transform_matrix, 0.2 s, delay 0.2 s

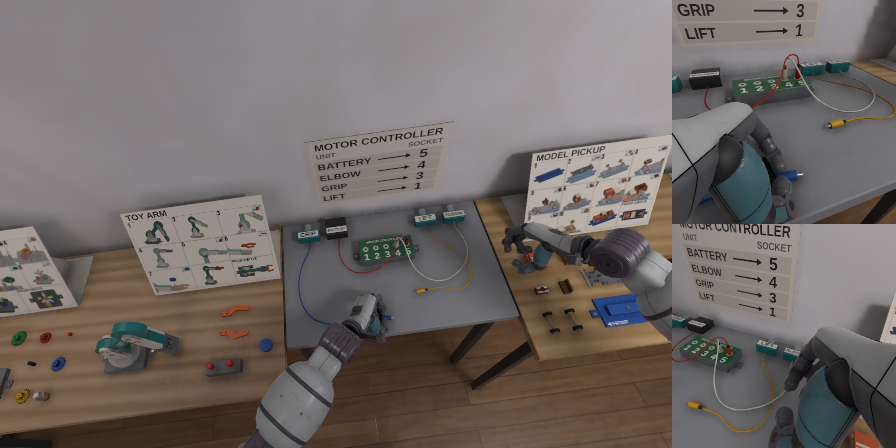R 590 -291 178, -3 45 -89, 100 8 1, 11, tips 24 36 133, 26 81 135, 9 55 93. L 533 58 -1, -4 -52 -85, -100 6 0, 0, tips 24 -43 133, 27 -69 135, 9 -54 85. Base. Camera 186 162 1077, 55 0 -83, -12 -99 -8
right matrix: -0.077 0.997 -0.030 0.590 0.887 0.082 0.455 -0.291 0.456 0.008 -0.890 0.178; gripper: 0.011; thumb: 0.024 0.036 0.133; index: 0.026 0.081 0.135; middle: 0.009 0.055 0.093
left matrix: -0.050 -0.998 -0.036 0.533 -0.851 0.062 -0.521 0.058 0.522 0.004 -0.853 -0.001; gripper: 0.000; thumb: 0.024 -0.043 0.133; index: 0.027 -0.069 0.135; middle: 0.009 -0.054 0.085
base: 0.000 0.000 0.000

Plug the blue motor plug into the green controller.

right matrix: -0.077 0.997 -0.030 0.591 0.887 0.082 0.455 -0.291 0.456 0.008 -0.890 0.178
left matrix: -0.122 -0.992 -0.017 0.534 -0.863 0.114 -0.492 0.058 0.491 -0.045 -0.870 0.015; thumb: 0.025 -0.051 0.130; index: 0.028 -0.063 0.132; middle: 0.009 -0.055 0.079
